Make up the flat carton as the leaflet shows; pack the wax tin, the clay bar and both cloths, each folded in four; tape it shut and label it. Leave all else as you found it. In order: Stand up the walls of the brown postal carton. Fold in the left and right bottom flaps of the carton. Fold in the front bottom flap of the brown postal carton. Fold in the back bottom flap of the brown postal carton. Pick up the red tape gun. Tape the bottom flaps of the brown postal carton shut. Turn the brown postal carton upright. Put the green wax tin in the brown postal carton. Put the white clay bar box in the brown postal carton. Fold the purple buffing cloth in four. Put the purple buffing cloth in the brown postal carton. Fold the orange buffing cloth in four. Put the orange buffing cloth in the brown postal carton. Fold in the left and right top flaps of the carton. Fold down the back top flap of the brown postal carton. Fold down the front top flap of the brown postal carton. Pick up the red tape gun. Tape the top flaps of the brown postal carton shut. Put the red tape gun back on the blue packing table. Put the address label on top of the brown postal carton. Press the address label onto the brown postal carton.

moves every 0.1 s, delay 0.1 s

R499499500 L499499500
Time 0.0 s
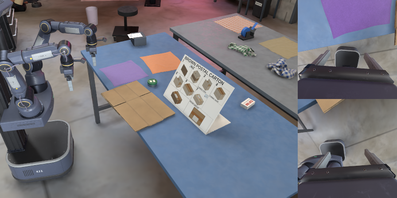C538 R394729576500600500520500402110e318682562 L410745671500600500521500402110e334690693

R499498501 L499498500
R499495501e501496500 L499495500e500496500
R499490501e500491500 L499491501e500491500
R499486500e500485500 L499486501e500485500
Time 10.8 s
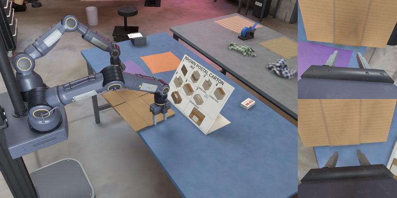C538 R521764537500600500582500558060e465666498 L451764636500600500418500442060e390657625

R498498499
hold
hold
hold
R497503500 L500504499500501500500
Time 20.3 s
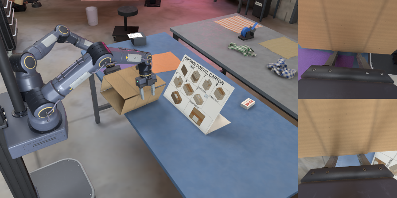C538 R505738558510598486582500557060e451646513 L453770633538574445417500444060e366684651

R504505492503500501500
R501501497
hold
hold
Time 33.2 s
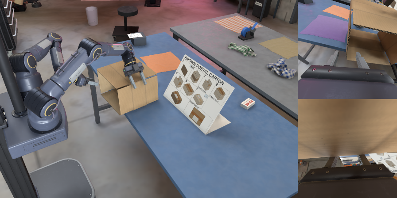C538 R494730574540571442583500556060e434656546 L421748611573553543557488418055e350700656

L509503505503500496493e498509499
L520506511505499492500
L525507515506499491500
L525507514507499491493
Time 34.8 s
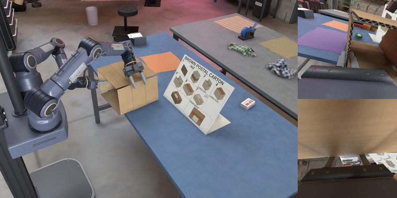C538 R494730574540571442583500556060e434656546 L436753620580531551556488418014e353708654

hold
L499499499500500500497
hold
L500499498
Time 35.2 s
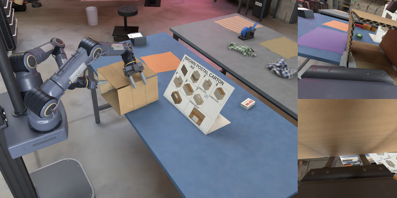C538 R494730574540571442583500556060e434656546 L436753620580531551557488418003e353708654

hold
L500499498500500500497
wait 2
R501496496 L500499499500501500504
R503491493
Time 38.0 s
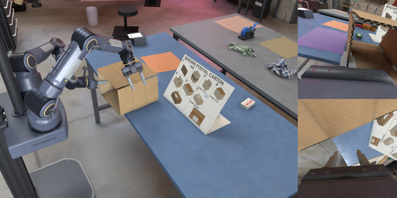C538 R492723562537584460590478538060e434635527 L436753620580531551556488418003e353707654

R497498494506503499500
R494497489513506497500
R492497485516508496500
R492497486516508497500
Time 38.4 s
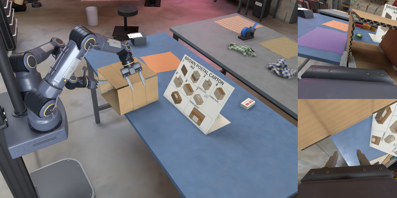C538 R491722559538587468591471530060e433632523 L436753620580531551556488418003e353707654

R493498488515508497500
R492498488515508497500
R490501489515508497500
R489502491515508497500
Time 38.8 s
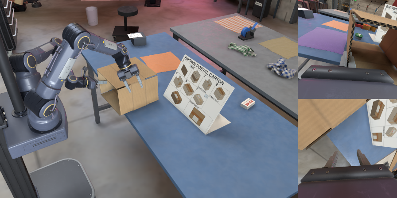C538 R488722554539590482592463512060e430624512 L436753620580531551556488418003e353707654

R489504492515508497500
R488504493514508496497
R488505493514508496500
R488505494515507497500
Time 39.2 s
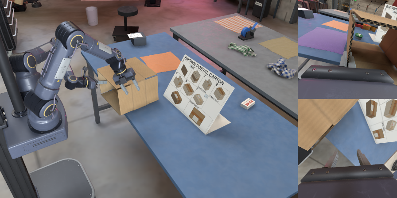C538 R483724552543590497590457493060e426620505 L436753620580531551556488418003e353707654

R488505493515507497500
R488505493515508496500
R487505493514508496500
R488504493514507497500 L499499499
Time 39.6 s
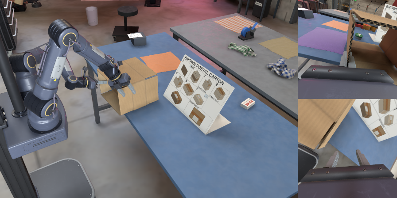C538 R479726549548587511586456474057e420616501 L436753620580531551556488418003e353707654

R490503494513506497500e484495507
R492503494510506498500e487497508
R492503494509506499500e492498505
R490504493510506498500e505500491
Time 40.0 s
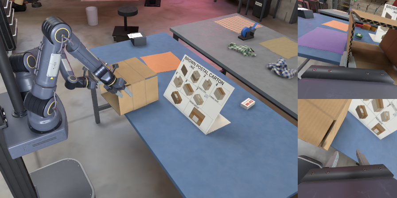C538 R475727547552583520581458459057e414614504 L436753620580531551556488418003e353707654

R490505493511506498500e520503476
R490504494513507497497
R490504496515508496500
R488505499515507496500
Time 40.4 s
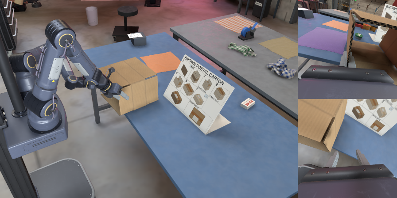C538 R471729544557577528576463446057e419615497 L436753620580531551556488418003e353707654

R487508502514507497500
R486510504514507497500
R485512506514507497500
R485513507514507497500
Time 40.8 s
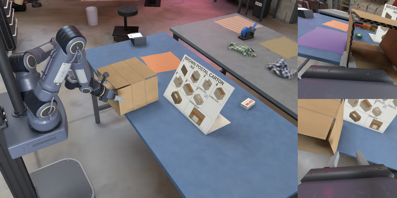C538 R466733546564567536568472432054e429620495 L436753620580531551556488418003e353707654

R486513507513507497500
R486514507512506497500
R488516509511505497500
R490519514509504497500
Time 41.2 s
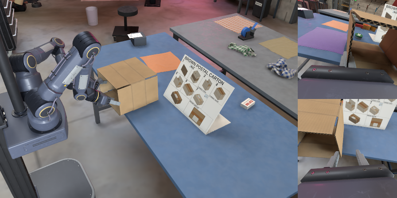C538 R460739549570558541560483422054e441631506 L436753620580531551556488418003e353707654

R494524521507503498500e515540542
R497522519504502499500
R499511510
R499502501
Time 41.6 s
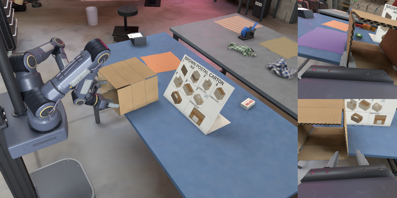C538 R458748556573552543556488418054e448646521 L436753620580531551556488418003e353707654

hold
hold
R509502506502499496494
R519505513505499492500
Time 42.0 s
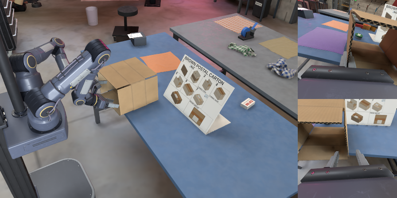C538 R458748557574552543556488418054e448647522 L436753620580531551556488418003e353707654

R524508516506499491493e505523516
R523509515506499491493e482514540
R522507515506499491500e464510556
R521505516507498491493e465513551
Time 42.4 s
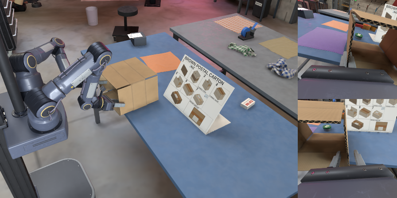C538 R468752563579539548556488418041e447654530 L436753620580531551556488418003e353707654

R514502510505499494500e482511527
Re493505510
hold
R499499498500500500493
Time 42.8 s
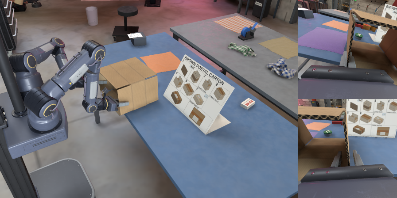C538 R473753567580530551557488418034e438658544 L436753620580531551556488418003e353707654

hold
R500500499500500500493
hold
R500500499500500500493
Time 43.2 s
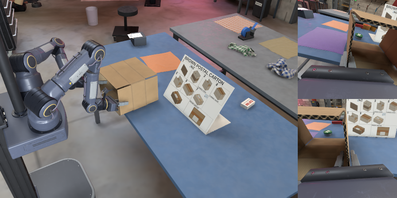C538 R473753567580530551557488418020e438658544 L436753620580531551556488418003e353707654

R499499499
R499499499500500500495
hold
R500499499500500500497
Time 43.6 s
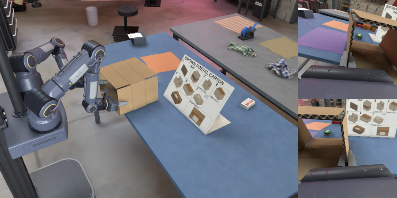C538 R473753567580530551557488418007e438658544 L436753620580531551556488418003e353707654

hold
hold
hold
R499492500500500500497 L500492498
R499484499499500501500 L499483499
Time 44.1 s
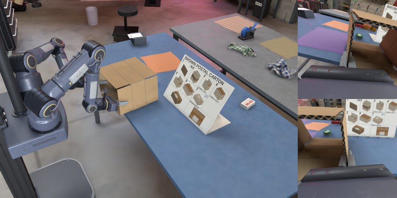C538 R474753566581531551556488418003e438658544 L436753621580531551557488418003e353708654

R497473496497500505500e497460473 L498472497497500504500
R495468492494500510504e499446452 L497467494494500510500
R495466490492501513500e498441437 L496465492493501513500
R495469491493501513500e494450437 L496469492493501513500
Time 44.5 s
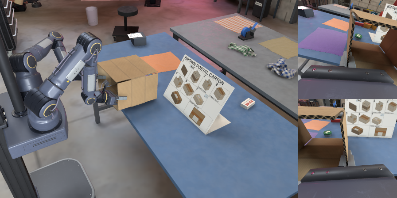C538 R472742565577541548557489418003e437643533 L435742619577542548557489419003e353698656

R496471492492501513500e488457439 L496470494493501513500
R497473492492501513500e479463448 L497473494493501512500
R497474493492501513500e470467460 L498474495493501512500
R497475493492501513500e464471471 L498475496493501513500
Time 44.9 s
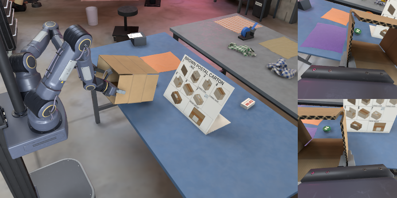C538 R471730562568560541557491419003e432625508 L434730617568561541557491419003e351680655

R497478494493501512500 L498478497494500512500
R498482494493501511500 L499481497495500510500e498482496
R499484495494501510500 L500484498495500509500
R499485497495501509500 L500486499496500508500
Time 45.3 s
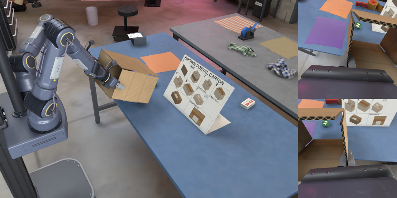C538 R470722560557575534558493419003e418615499 L434722615557575534558493419003e349668653

R500487498496501507500 L500487499496500508500
R500489497495501507500 L500488498496501508500
R500487496494501509500 L501487497495501509500
R500485495493501511500 L501485497493501512500
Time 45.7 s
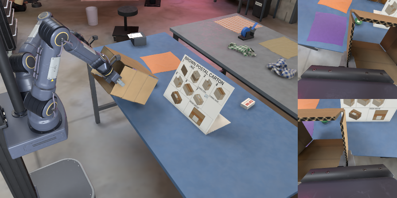C538 R470717559548583528557494418003e414613495 L434717615548583528557495418003e349664652

R500485495493501513500 L502484497493501513500
R500486496493501513500 L502485497493501513500e515498496
R501487496492501513500 L503487497493501513500
R501490497492501513500 L503490498492501513500
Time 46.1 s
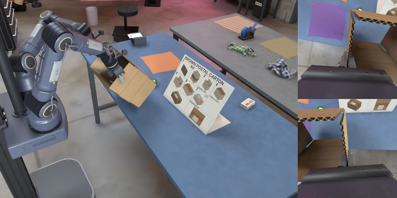C538 R470711558532593518556496417003e419614489 L435711613531593518557497418003e353661650

R502492497493502513500 L504491498492502513500
R503493497493502513500 L504492498492502513500
R503494497493501513500 L504494497493502513500
R503496497493501513500 L505496498493502514500
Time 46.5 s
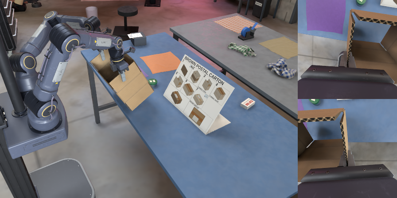C538 R472707557513599506555498416003e424617492 L437708613513599506555498416003e361661648

R503498498493502513500 L505498498493502513500
R504500498493502513500 L505500498492502513500e521499489
R504500498492501513500 L506500499492501513500e521494486
R504500498492501513500 L506500499492501513500e522495485
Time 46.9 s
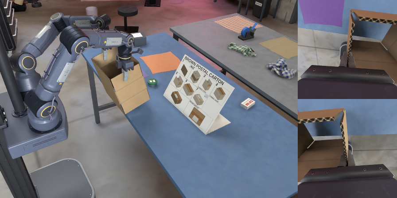C538 R473707556493600495553500415003e431622499 L439707612493600495553500415003e370662644

R505499498492502513500 L506498499492502513500e524496483
R505498498493502513500 L506497499493502513500e525498482
R503498498495501508500 L505497499495501509500e519499486
hold
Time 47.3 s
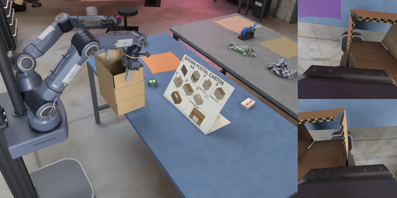C538 R476707555474596485551500414003e439630507 L442707612474596485551500414003e379660637

R498498500500500500500
hold
hold
hold
